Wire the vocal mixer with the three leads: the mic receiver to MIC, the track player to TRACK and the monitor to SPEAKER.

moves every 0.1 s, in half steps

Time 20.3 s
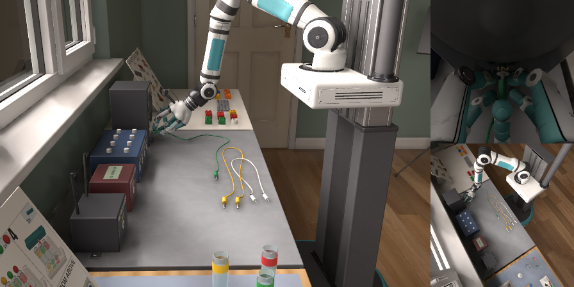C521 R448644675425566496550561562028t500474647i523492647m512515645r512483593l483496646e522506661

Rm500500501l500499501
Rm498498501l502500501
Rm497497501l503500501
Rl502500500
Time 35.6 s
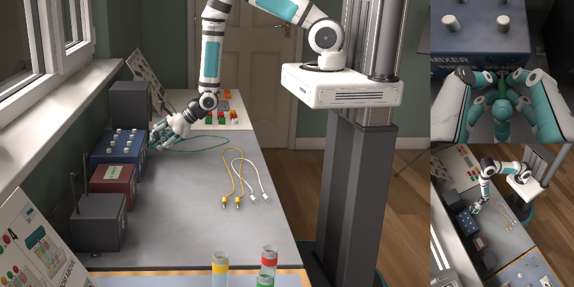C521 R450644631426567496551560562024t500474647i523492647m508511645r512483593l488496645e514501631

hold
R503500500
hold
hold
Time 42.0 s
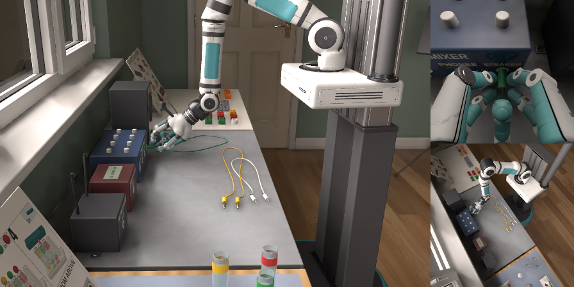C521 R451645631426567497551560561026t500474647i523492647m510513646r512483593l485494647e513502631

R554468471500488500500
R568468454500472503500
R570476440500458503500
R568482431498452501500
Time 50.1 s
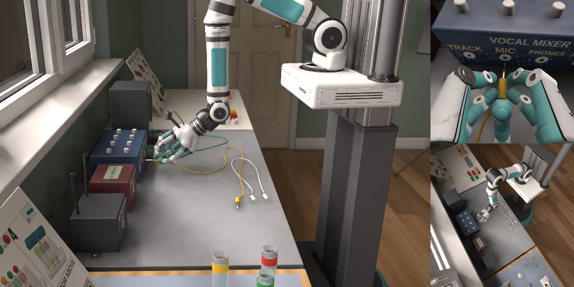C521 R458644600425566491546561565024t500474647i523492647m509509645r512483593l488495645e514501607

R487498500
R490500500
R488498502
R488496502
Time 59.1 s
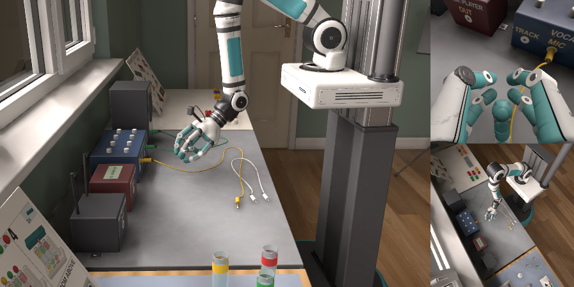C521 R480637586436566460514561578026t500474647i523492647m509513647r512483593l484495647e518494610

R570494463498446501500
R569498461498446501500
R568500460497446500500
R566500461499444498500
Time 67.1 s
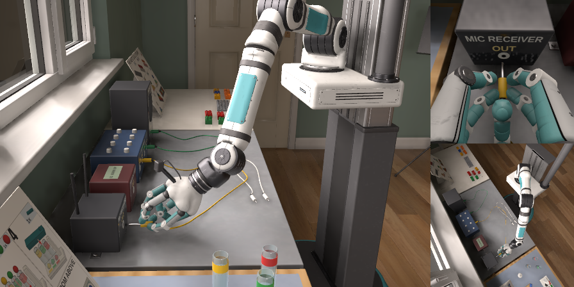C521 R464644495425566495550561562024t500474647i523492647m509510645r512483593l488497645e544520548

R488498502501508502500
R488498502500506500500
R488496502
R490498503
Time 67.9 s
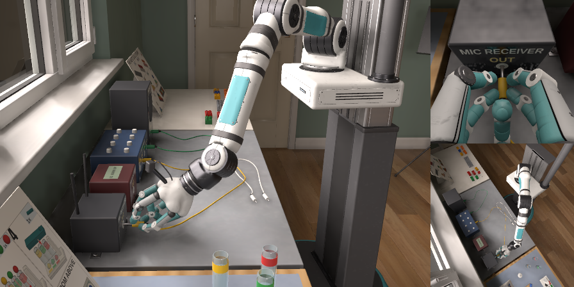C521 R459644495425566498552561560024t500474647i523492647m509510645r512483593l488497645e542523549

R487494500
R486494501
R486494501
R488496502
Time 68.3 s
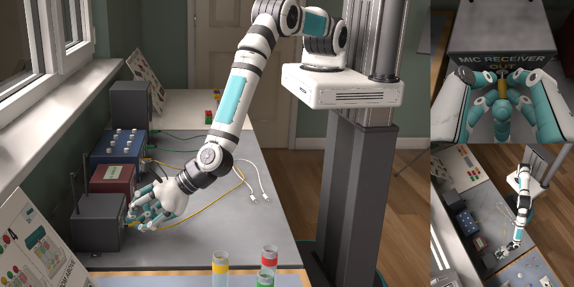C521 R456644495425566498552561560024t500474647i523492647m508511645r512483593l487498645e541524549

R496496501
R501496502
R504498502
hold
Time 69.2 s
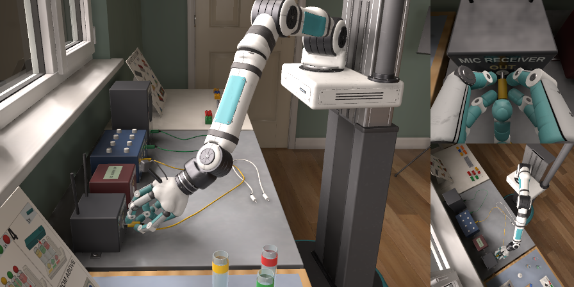C521 R456644495425566498552561560028t500474647i523492647m512514645r512483593l483496644e541524549

Rm502504501l496498501
Rm499499501l501499501
Rm497497501l504500502
hold
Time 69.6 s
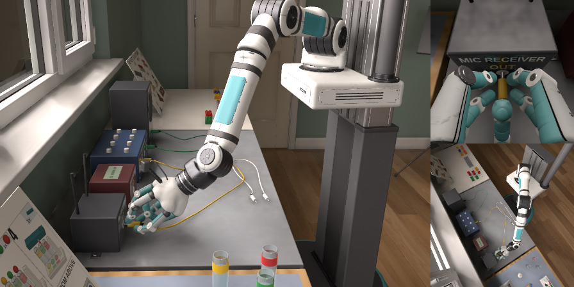C521 R456644495425566498552561560028t500474647i523492647m511515646r512483593l482495646e541524549

Rl503500501
hold
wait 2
R503496503
Rm499500500
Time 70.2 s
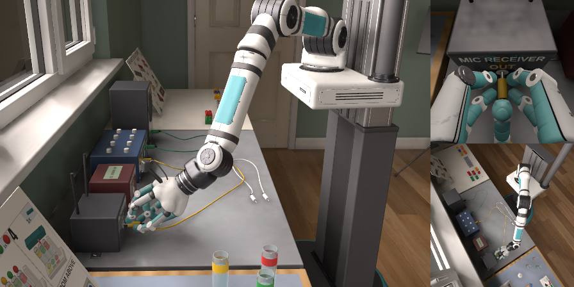C521 R456644495425566498552561560027t500474647i523492647m510513646r512483593l484495647e541523549

R503496503
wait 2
R508498504
R515498503500498500500
R517498502
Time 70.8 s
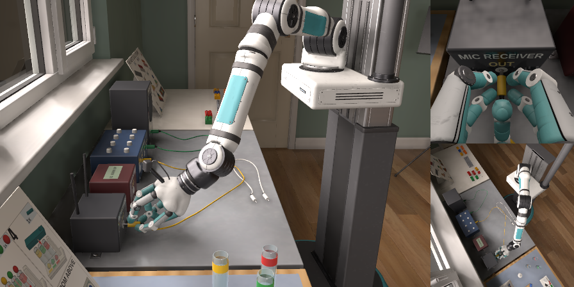C521 R458644495425566498551561560026t500474647i523492647m509513646r512483593l484495647e541523549

R514500501500498500500
R508502504
hold
hold
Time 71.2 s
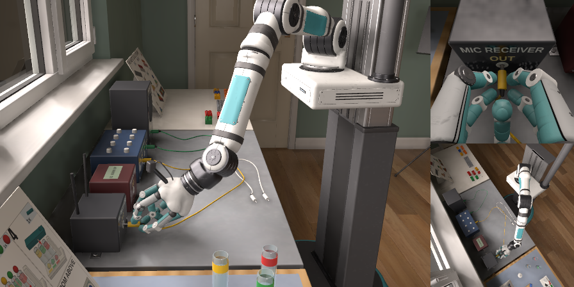C521 R459644495425566497551561561026t500474647i523492647m509513646r512483593l484495647e542522549

hold
Rm496493499l508503499
hold
Rm495493499l509503498
Rm494493497l507502497
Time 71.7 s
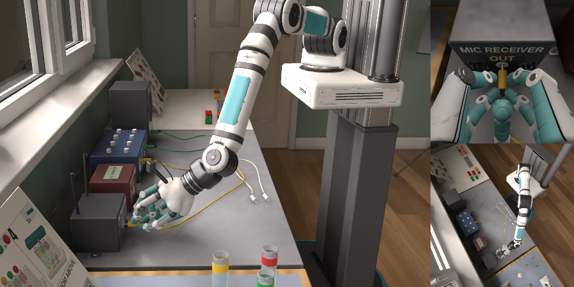C521 R459644495425566497551561561023t500474647i523492647m507509647r512483593l489497647e542522549

Rm493492496
Rm492491495l511504494
Rm491490494l514505492
Rm490489492
Rm488488489l515506490
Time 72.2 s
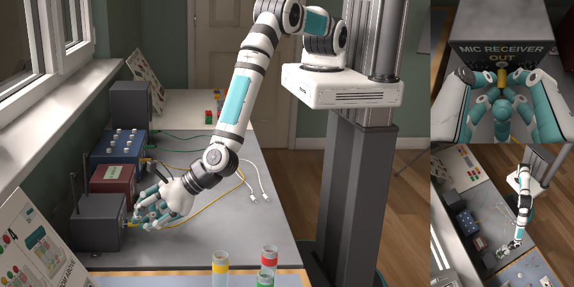C521 R460644495425566497551561561021t500474647i523492647m506507647r512483593l490496647e542522549

hold
Rm487489489l515508489
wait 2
R496496501
hold
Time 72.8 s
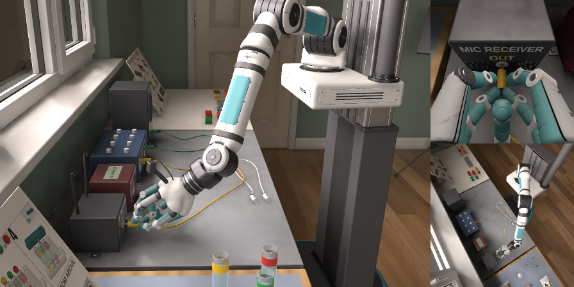C521 R460644495425566497551561561021t500474647i523492647m505506646r512483593l490496647e542522549

R493496501
R488496502
R486496501
R483496501
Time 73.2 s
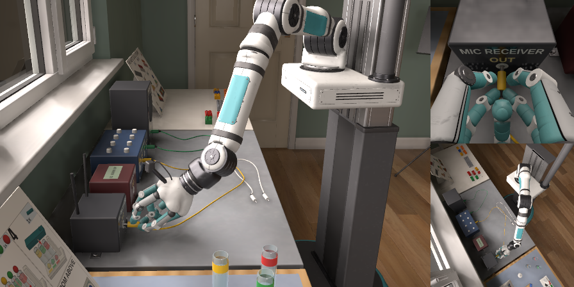C521 R459644495425566497551560561021t500474647i523492647m503508646r512483593l489498647e542523549

R480496501m499492495l512501495
R477496501m499487493l514499494
R474496500m498482490l515496494
R474498500m499481490l516495493
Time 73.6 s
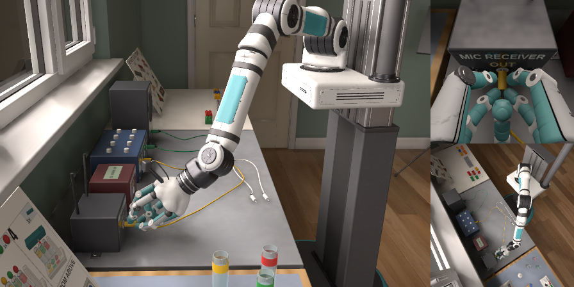C521 R457644495425566497551560561022t500474647i523492647m505508646r512483593l490498647e541523549

Rl516497491
Rl517498490
R494494502
R504496502
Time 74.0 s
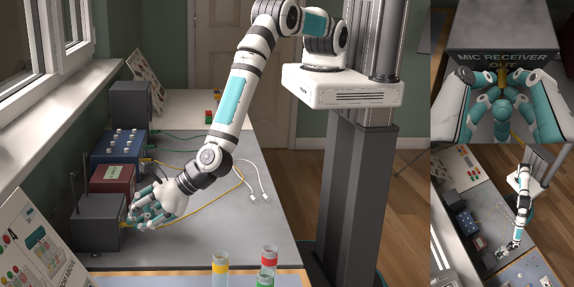C521 R457645495425566497551560561022t500474647i523492647m508505645r512483593l493495646e541524549

R504496502
Rm491501499l503508498
Rm486502498l504514496
Rm484500496l507515493
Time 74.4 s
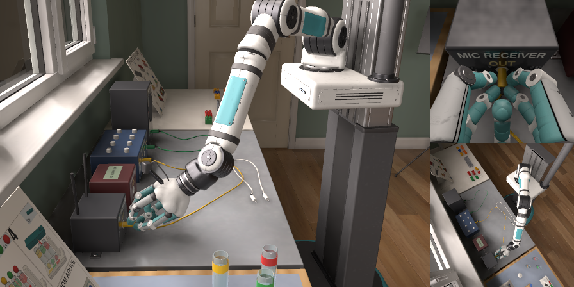C521 R457645495425566497551561561021t500474647i523492647m508504646r512483593l493494647e541523549

Rm483497493l512516489
Rm483493490
Rm491504497l506512493
Rm497508499l504510494
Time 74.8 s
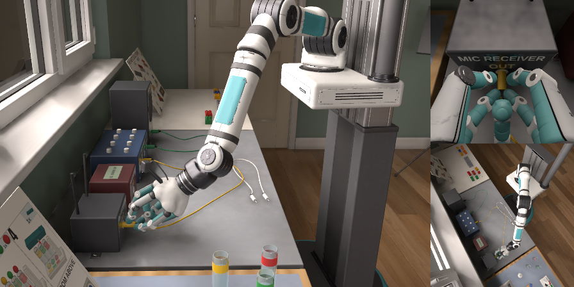C521 R456644495424565497551561561023t500474647i523492647m503511647r512483593l489500647e541523549

Rm500510500l502507496
Rm506506501l501504497
R507498505m509499501l499501499
Rm505495500l497499501
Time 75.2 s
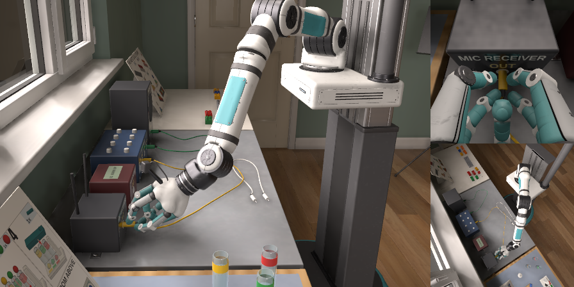C521 R456645495424565497551561561028t500474647i523492647m506518648r512483593l490499646e541524549

Rm501494500l496497503
Rl495497504
Rl498499501
Rm500498499l500500499
hold
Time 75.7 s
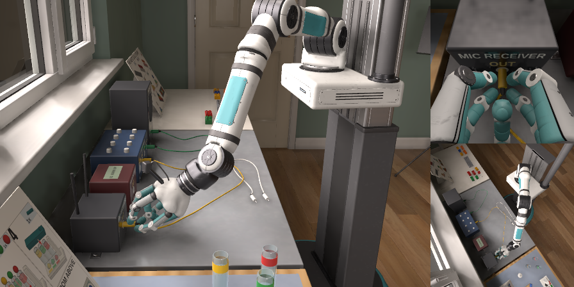C521 R457645495425566497551561561024t500474647i523492647m508511647r512483593l486496648e541523549

hold
Rl500500499
R516490510498498501500
R542476523498494501500
R559468537500484500500
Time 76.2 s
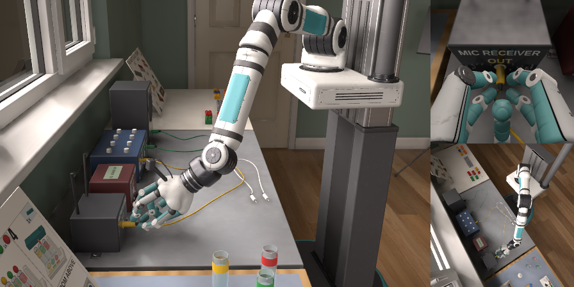C521 R461643497424565495549561562024t500474647i523492647m508511647r512483593l485495647e542519550

R565472550501472502500
R561482559500464503500
R559488560498462501500
R558490561498462501500
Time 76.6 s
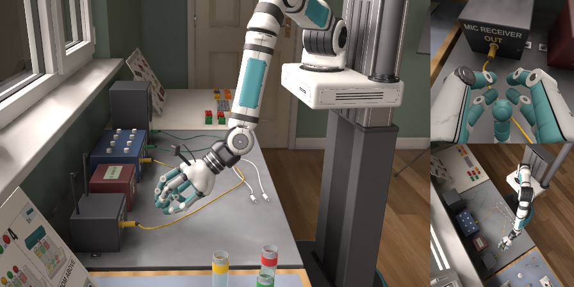C521 R472639506426564480535562570024t500474647i523492647m508511647r512483593l486496647e544504555

R559490563500460503500
R562492566500456503500
R564494572498452501500
R565496576498448501500
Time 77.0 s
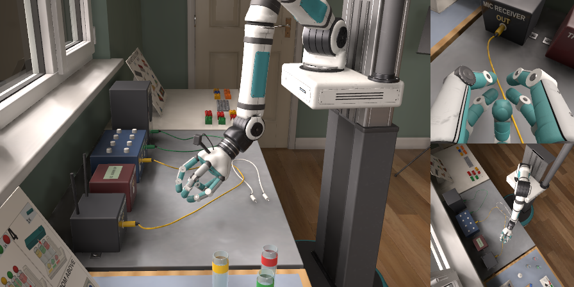C521 R488637521437563455507563578024t500474647i523492647m508511647r512483593l486496647e540497564

R565498576498448501500
R563500577497448503500
R563500577497446503500
R563500577496446501500
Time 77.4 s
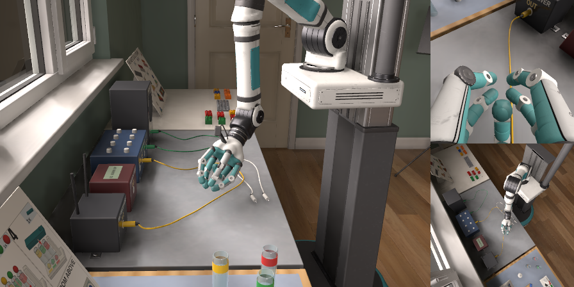C521 R502637537458562434477563574024t500474647i523493647m508511647r512483593l486496647e528496578

R559502576496446501500
R556504575496444501500
R556506575496444501500
R554508572496444501500
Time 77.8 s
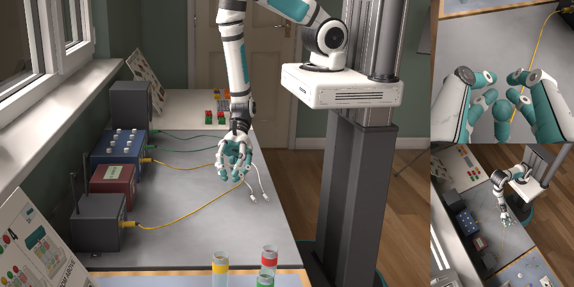C521 R515637550483560422453565560024t500474647i523493647m508511647r512483593l486496647e517499600

R548512564498446501500
R540514558498450501500
R529516548498458501500
R521518535498470501500
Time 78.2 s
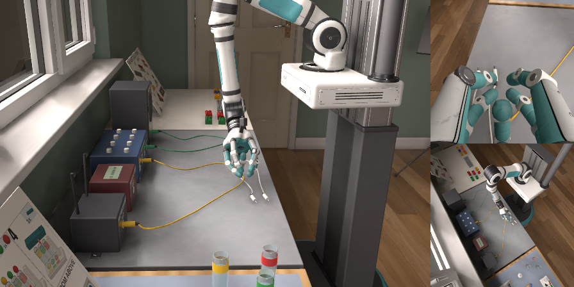C521 R527640564515558420434566535024t500474647i523493647m508511647r512483593l486496647e513502614

R510514518500484500500
R501506507500494500500
R498500501
hold
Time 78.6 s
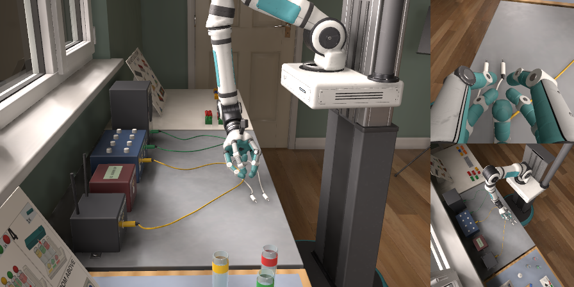C521 R528642566521558421431566530024t500474647i523493647m508511647r512483593l486496647e511504616

hold
hold
R500500500
hold
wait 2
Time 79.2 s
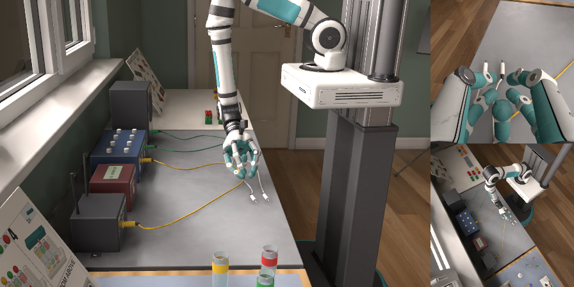C521 R528642566521558421431566530024t500474647i523493647m508511647r512483593l486496647e511504615

R508502478
R515506452
R517514442
R517522448500498500500
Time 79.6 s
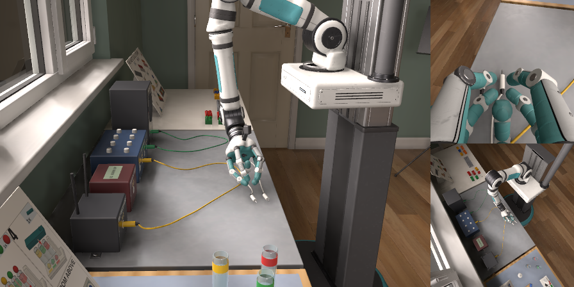C521 R530644556521558421431566530024t500474647i523493647m508511647r512483593l486496647e512506606

R512532464
R508536481
R505534493
R504526499
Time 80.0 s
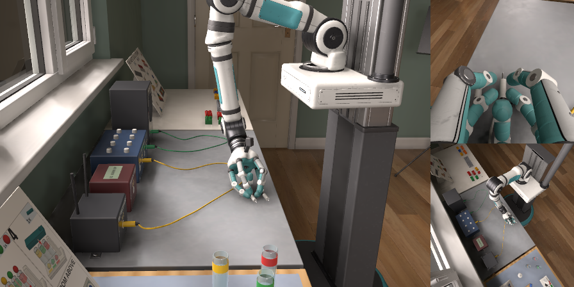C521 R532651552522558421431566530024t500474647i523493647m508511647r512483593l486496647e510514599

R501512502
R501504502m500502501
Rm498505501l496503501
Rm497508502l495505502
Rm490496496l508509497
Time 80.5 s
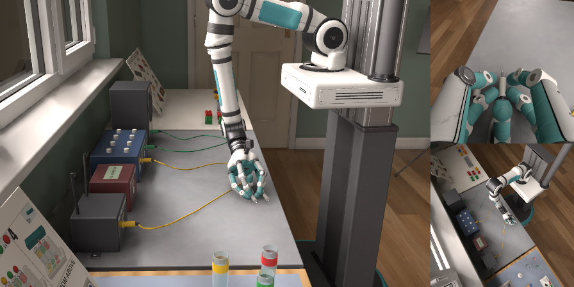C521 R532653552522558421431566529024t500474647i523493647m509509646r512483593l488494646e509515599

Rm487489490l514509490
Rl513508490
Rm489491491l510508491
Rm489493492
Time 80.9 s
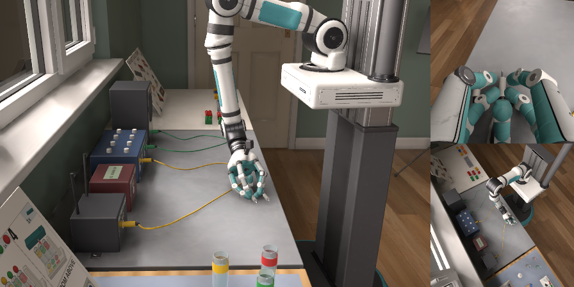C521 R532653552522558421431566530022t500474647i523493647m508506645r512483593l491494644e509516599

hold
hold
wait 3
R501486502
R501474502
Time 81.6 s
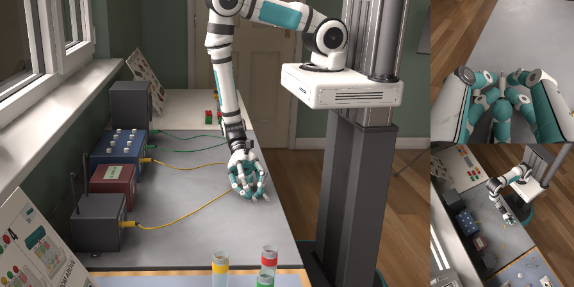C521 R532652552522558421431566530022t500474647i523493647m507507644r512483593l490495645e509515599

R501460502
R501454502
R501466502
hold
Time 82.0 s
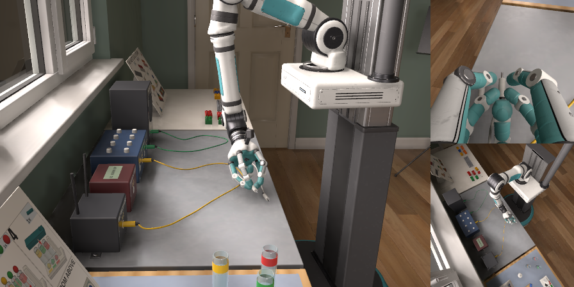C521 R532645552521558421431566530022t500474647i523493647m507508644r512483593l490496645e513506600

hold
hold
R495490507500516500500
R489480512500530500500
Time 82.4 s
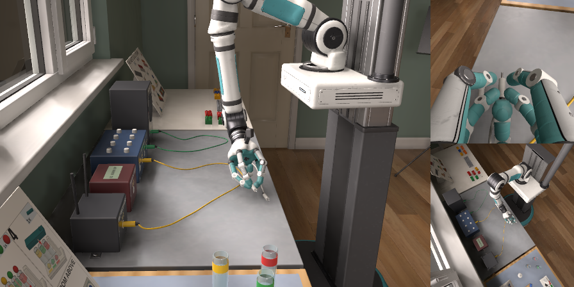C521 R532644552521558421431566531022t500474647i523493647m507508644r512483593l490496645e513506600

R480478519500542500500
R466480525500548500500
R454484530500550500500
R450488531500552500500
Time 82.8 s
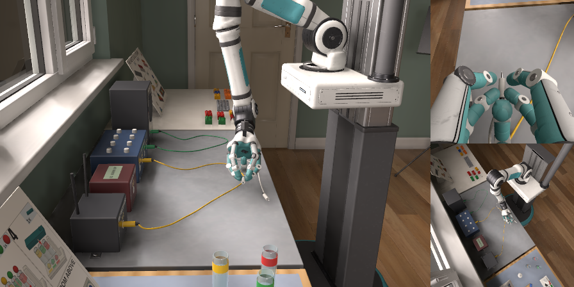C521 R523640557491558419447566553022t500474647i523493647m507508644r512483593l490496645e513503605

R447490533501552502500
R445492534501552502500
R443494534500550503500
R440496531498550501500
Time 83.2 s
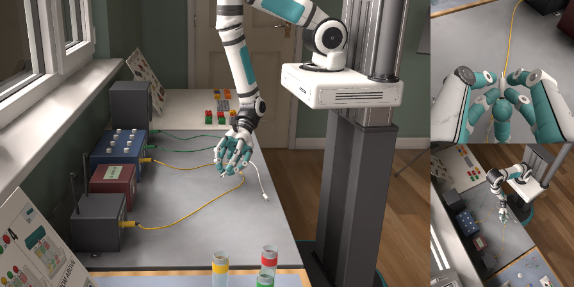C521 R510638564462558428471566569022t500474647i523493647m507508644r512483593l490496645e514502605

R436498532500552500500
R434498533500552500500
R433498532501550502500
R430500531501550502500
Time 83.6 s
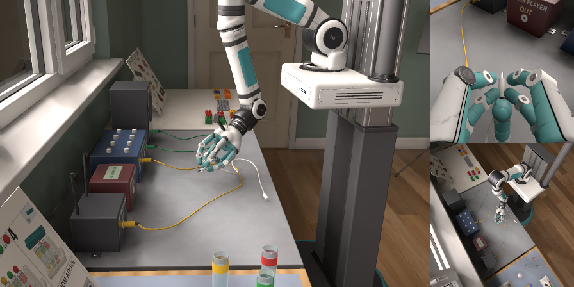C521 R497638571441559444495566575022t500474647i523493647m507508644r512483593l490496645e515502600

R426502530500550500500
R423504529500550500500
R420506529502550499500
R419508528502550499500
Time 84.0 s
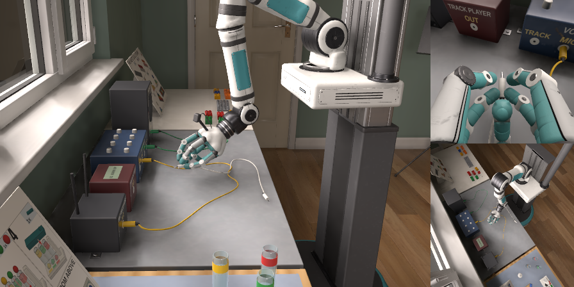C521 R478640579424559473526566571022t500474647i523493647m507508644r512483593l490496645e517501593

R418512523500546500500
R420514519500540500500
R428514513501526502500
R440514505501512502500
